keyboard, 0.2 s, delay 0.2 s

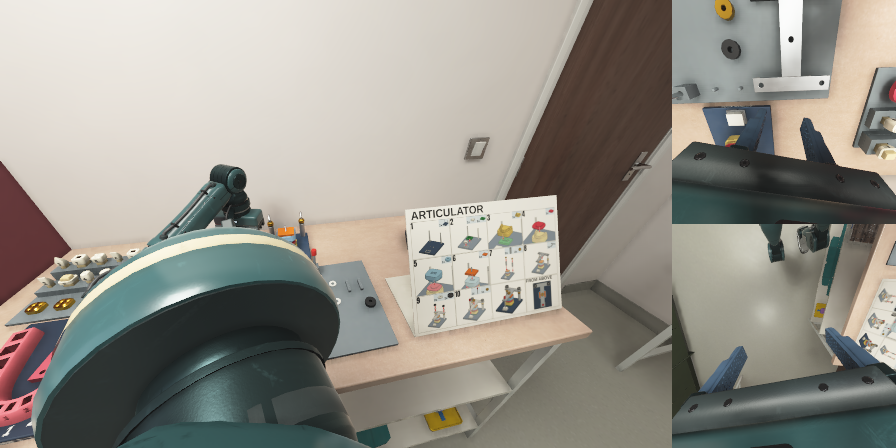R 386 140 -36, 0 100 0, -50 0 86, 110. L -250 398 497, -1 100 1, -100 -1 6, 48. Base. Head 60 32. Camera 512, 0 53 85, 100 0 0

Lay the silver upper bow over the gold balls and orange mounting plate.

L> a1 f21 s16 q4
